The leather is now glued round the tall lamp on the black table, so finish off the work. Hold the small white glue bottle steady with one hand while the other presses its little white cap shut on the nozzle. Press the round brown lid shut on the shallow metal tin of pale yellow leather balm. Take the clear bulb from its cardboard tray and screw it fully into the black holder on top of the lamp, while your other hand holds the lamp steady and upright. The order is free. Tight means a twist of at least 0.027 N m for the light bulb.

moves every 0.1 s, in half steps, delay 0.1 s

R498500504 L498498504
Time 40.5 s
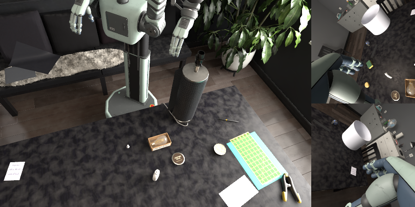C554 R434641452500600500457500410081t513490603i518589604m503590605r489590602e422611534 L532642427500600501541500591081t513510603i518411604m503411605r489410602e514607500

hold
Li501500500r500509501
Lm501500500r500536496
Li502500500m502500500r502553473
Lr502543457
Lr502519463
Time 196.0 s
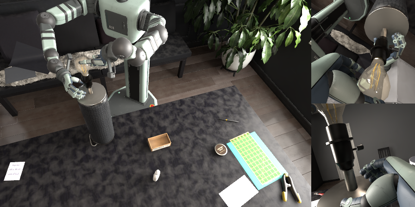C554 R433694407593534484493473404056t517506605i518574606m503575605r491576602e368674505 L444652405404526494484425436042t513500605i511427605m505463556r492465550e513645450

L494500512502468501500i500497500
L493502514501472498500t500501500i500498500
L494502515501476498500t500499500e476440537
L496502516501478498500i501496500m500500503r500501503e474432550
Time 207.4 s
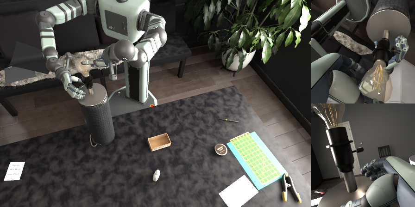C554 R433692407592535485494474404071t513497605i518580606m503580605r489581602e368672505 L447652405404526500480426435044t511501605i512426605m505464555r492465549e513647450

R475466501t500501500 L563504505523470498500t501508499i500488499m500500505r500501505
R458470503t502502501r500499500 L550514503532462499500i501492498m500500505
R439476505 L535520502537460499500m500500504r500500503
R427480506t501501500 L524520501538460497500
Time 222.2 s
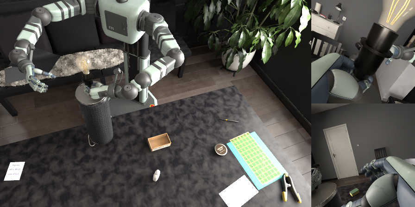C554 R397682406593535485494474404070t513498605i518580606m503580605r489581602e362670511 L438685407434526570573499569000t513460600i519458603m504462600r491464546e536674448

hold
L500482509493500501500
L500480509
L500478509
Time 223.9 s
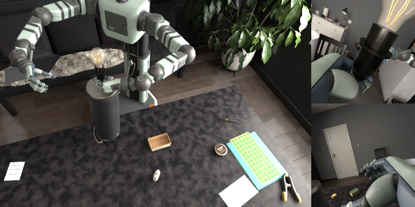C554 R397682406593535485494474404070t513498605i518580606m503580605r489581602e362670511 L452680413429526565567499574000t513460600i519458603m504462600r491463546e552673456

L581478535496488500500
L589478537494488499500
L593480538494486499500
L598486541496486500500
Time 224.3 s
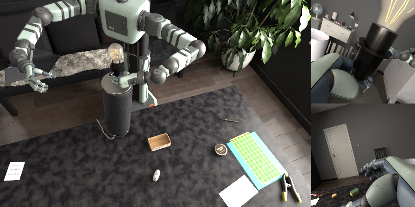C554 R397682406593535485494474404070t513498605i518580606m503580605r489581602e362670511 L468678419423526559561499579000t513460600i519458603m504462600r491463546e566674468

L601486540496486500500
L599486539494486499500
L599488539494486499500
L599488539496486500500e531506583
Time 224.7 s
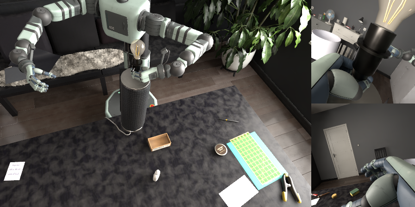C554 R397682406592535485494474404070t513498605i518580606m503580605r489581602e362670510 L492678427417526549551500586000t513460600i519458603m504463600r491463546e580678491

L599488539496486500500
L598488541496486498500
L598488541495486497500
L598490541495486497500
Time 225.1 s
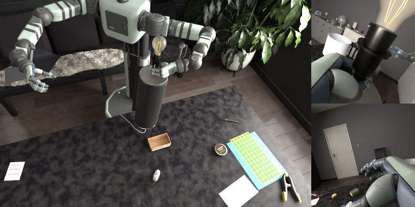C554 R397682406592535485494474404070t513498605i518580606m503580605r489581602e362671510 L513678434412525540541500591000t513460600i519458603m504463599r491463546e585679509

L597490538496486500500
L597490538496486500500
L595492538496486498500
L589492537496488498500
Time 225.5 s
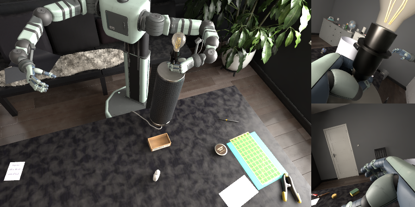C554 R397682406592535485494474404070t513498605i518580606m503580605r489581602e363671510 L533678441408525530531500595000t513460600i519458603m504463599r491463546e585679524

L581492535495488497500
L574494531495488497500
L566496529497490496500
L559500526496492498500
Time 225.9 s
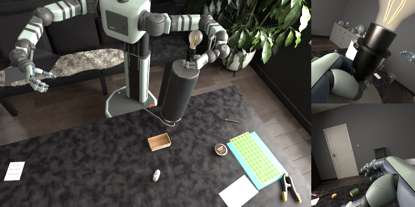C554 R397681406592535485494474404070t513498605i518580606m503580605r489581602e363671510 L550679446405525521522500598000t513460600i519458603m504463599r491463546e584675532

L545506521496494498500
L536514518496494498500
L520518513
L509518509
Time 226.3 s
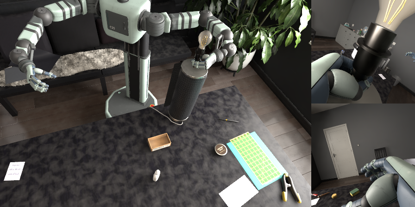C554 R398682406592535485494474404070t513498605i518580606m503580605r489581602e363671510 L559682449405525517517500598000t513460600i518458603m504463599r491463546e583673535

L501514507
L499508506
L497498505
hold
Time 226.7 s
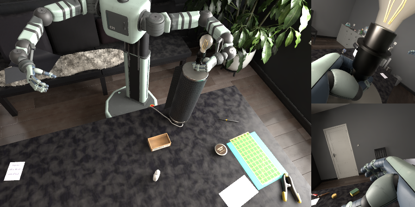C554 R397682406592535485494474404070t513498605i518580606m503580605r489581602e363671510 L561687450404524517517500599000t513460600i519458603m504463599r491463546e583674535

hold
hold
hold
hold
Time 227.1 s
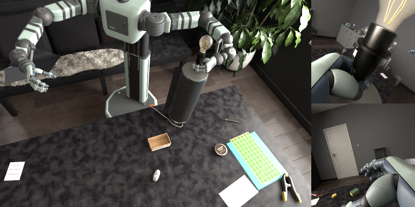C554 R397682406592535485494474404070t513498605i518580606m503580605r489581602e363671510 L561688450404524517517500599000t513460600i519458603m504463599r491463546e583674535

L498492504
L496494503
hold
hold
